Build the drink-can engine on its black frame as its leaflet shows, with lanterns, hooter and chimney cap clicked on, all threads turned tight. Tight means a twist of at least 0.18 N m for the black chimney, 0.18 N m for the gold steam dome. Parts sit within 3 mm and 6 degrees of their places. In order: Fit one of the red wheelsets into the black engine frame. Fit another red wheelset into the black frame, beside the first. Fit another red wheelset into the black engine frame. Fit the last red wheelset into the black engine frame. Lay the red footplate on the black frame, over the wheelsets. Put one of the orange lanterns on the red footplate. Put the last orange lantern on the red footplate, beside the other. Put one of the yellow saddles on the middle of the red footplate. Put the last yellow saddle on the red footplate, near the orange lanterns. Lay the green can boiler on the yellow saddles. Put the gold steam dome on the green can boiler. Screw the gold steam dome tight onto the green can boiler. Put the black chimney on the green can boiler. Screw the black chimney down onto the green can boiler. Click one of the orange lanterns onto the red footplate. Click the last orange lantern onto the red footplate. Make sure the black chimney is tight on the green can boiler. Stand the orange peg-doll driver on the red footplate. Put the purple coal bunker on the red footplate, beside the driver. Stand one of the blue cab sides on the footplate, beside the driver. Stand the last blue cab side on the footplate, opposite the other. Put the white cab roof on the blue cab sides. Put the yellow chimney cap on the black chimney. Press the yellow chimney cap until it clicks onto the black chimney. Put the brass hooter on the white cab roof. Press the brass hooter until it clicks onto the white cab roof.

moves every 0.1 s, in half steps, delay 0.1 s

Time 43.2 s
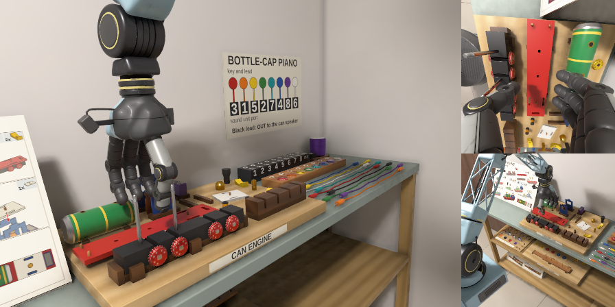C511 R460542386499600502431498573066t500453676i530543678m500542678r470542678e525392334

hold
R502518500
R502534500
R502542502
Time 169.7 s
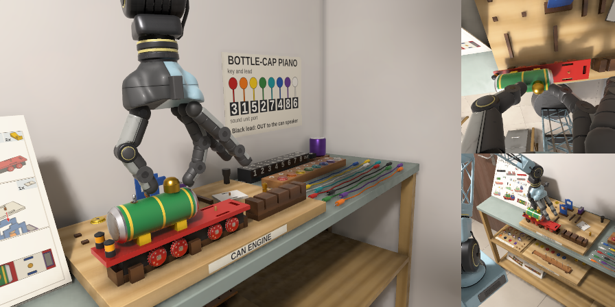C511 R475530370500600501584500554041t500466676i530625657m500531678r470624657e516382296

R500486500500466500500
R500482500500432500500e521482516
R502484502500408500500
R500492502500398500500
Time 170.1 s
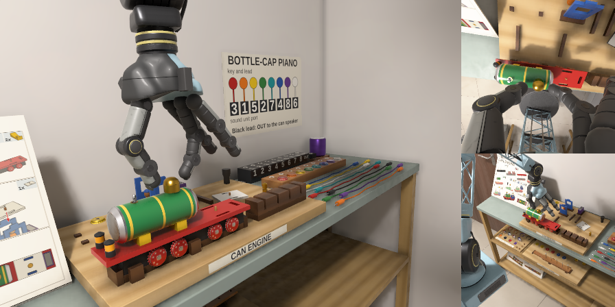C511 R474527370500600501559499581040t500467676i530625657m500530678r470624657e519380298

R500498502500398500500
R502500500500398498500
R500498500498398500500
R500498500498398500500
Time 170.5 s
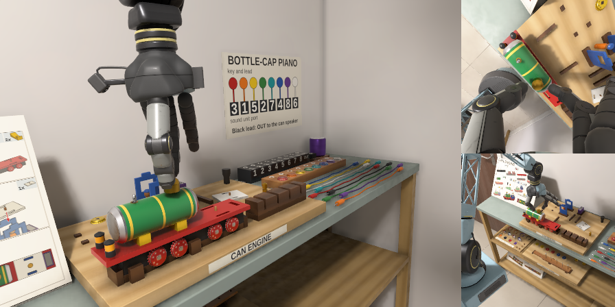C511 R475526370500600501486499599040t500467676i530625657m500530678r470624657e526376306

R502500502498400500500
R500500498500400500500
R500498500500398500500
R502498500498398500500e525496536
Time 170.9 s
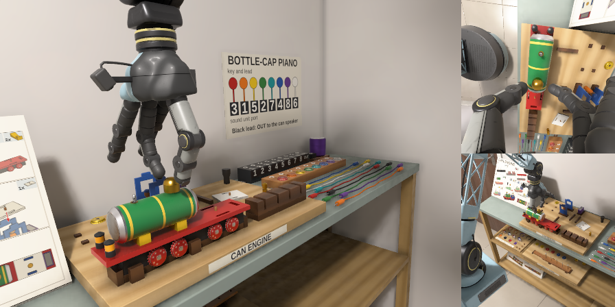C511 R474526370500600501421499562040t500468676i530625657m500530678r470624657e532374315

R502500502498398500500
R500500500500398500500
R500500500500400500500
R500500500500400500500
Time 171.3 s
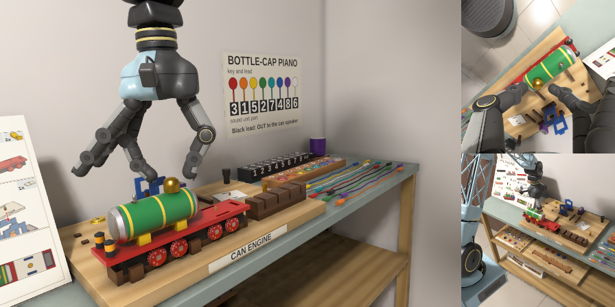C511 R475526370500600501401500490040t500468676i530625657m500530678r470624657e538373323

R500500500498398500500
R500500500498398498500
R500500502500398500500
R500500500500398500500
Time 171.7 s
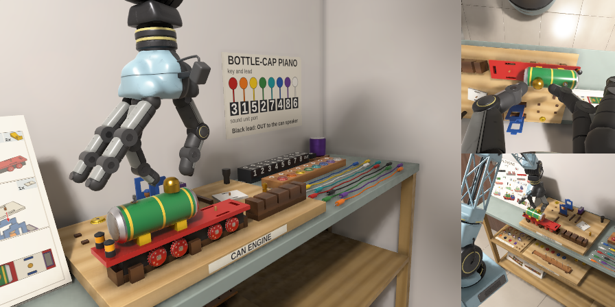C511 R475526370501600501436501423040t500468676i530625657m500530678r470624657e544374332

R502498500500400500500
R500500500498400500500
R500506500498398500500e523516540
R500512502500398500500
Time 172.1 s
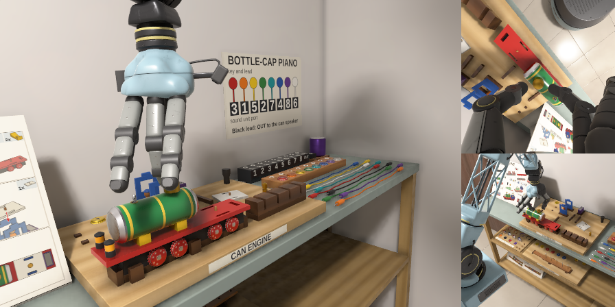C511 R475526370500600501507501400040t500468676i530625657m500530678r470624657e551375341

R500512500500398500500
R500512500500400500500
R500512500498400500500
R500512500498406500500
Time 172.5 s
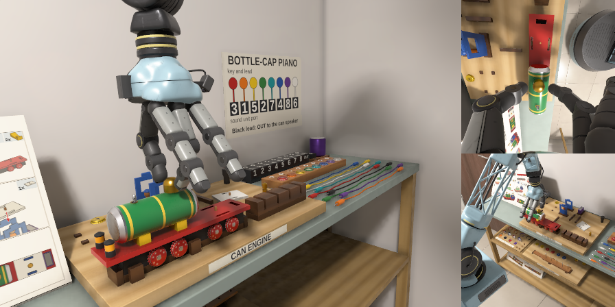C511 R475529370500600501574500433040t500468676i530625657m500530678r470624657e555380350

R500508500500440500500
hold
R500498498500498502500
hold
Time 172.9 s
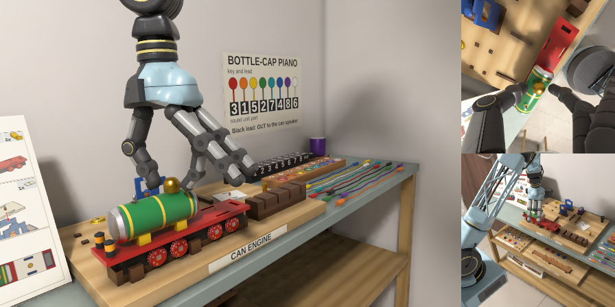C511 R474531370500600501593500464040t500468676i530625657m500530678r470624657e558383356

hold
Rt500502500m500497500
Rt500505500m500494500
R500500500t500508500m500491500
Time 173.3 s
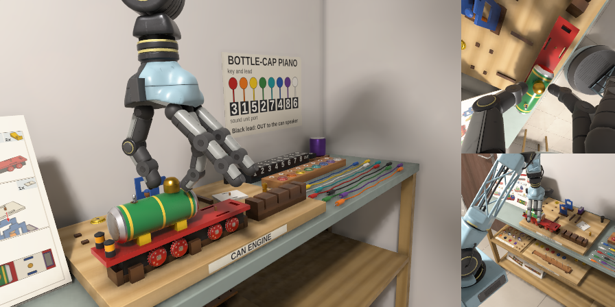C511 R475530370500600501593501463037t500468676i530625657m500529678r470624657e559383356

Rt500511500m500494500
Rt500505500m500494500
Rt500505500m500499499
Rt500504498i500499501m500490496r500499501
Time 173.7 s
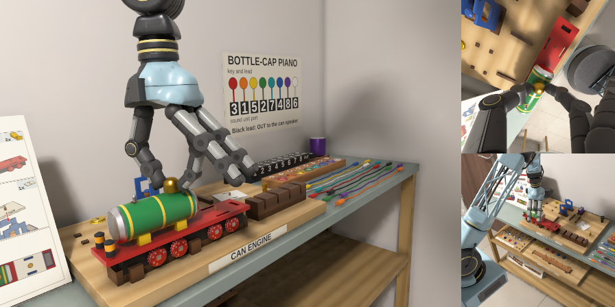C511 R475530370500600501593501463023t500477676i530625657m500523679r470624657e559383356

Rt500515494i500495504m500475489r500494505
Rt500524489i500493506m500462481r500493506
Rt500526487i500492506m500459478r500492506
R500498500500502500500t500526488i500492506r500492506
R500500500500510500500i500492506r500492506
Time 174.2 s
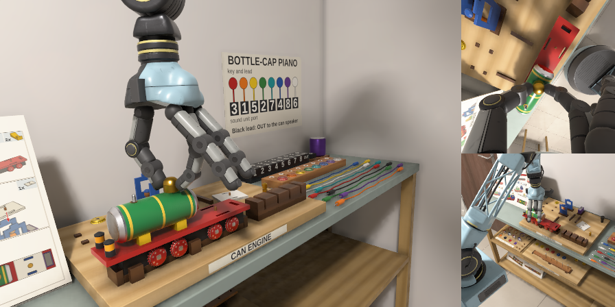C511 R475531370500600501593501463019t500479675i530618662m500521677r470618663e559383356

R502500500500524500500i500492505r500492505
R502500500500554500500i500492505r500492505
R500500500500582500500i500492505r500492505
R500500500500598498500i500492505r500492505
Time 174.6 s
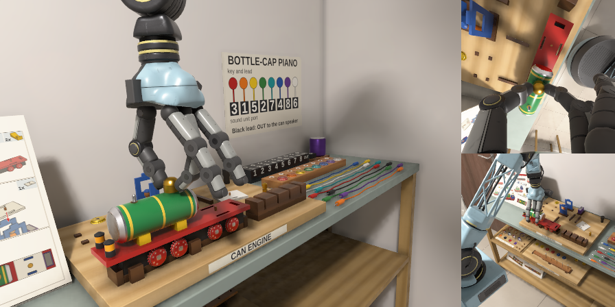C511 R475531370500600501583501445019t500479675i530608669m500521677r470608669e557382354

R500500500500602498500i500492505r500492504
R500500500500602500500
R500500500500602500500m500459479r500495502e468486454
R500500500500602500500
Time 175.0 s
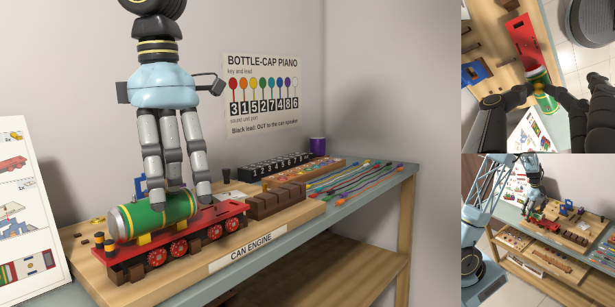C511 R475531370500600501524501403019t500479675i530599675m500521677r470598675e551378345

R500500500500602500500
R500500498500602500500
R500502498500602500500
R500502500500602500500
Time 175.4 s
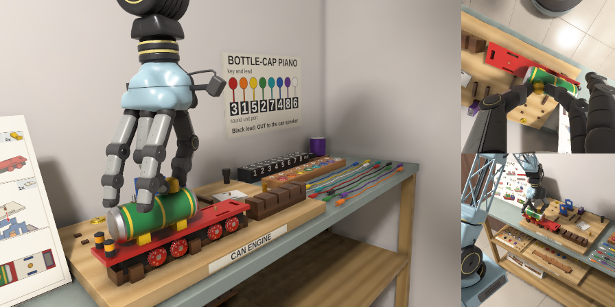C511 R475531370500600501449501414019t500479675i530598676m500521677r470596675e545376336

R500502500500604500500
R500502500500604500500
R500502500500602500500
R500502500500602500500e466502455
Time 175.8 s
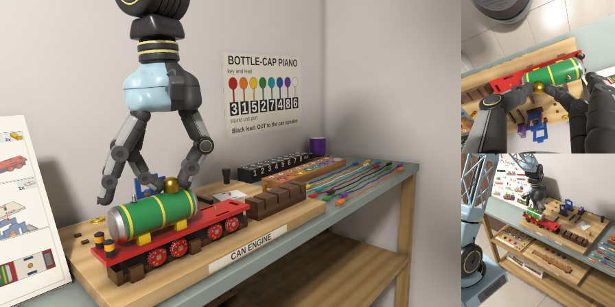C511 R475531370500600501403500474019t500479675i530598676m500521678r470596676e539375327

R500502500502602500500
R500502500502602500500
R500502502500602500500
R500502502500602500500
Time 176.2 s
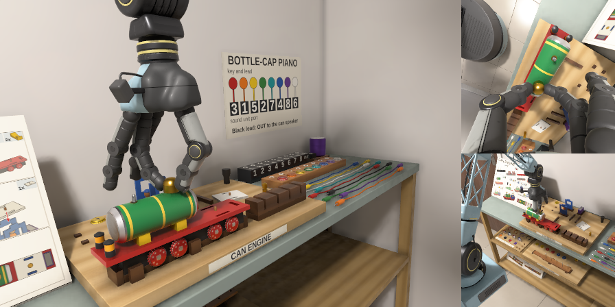C511 R475531370500600501413500548019t500479675i530598676m500521678r470596676e532376318

R500502502502602500500
R500502502502602500500
R500502502502602500500
R500502502502602500500
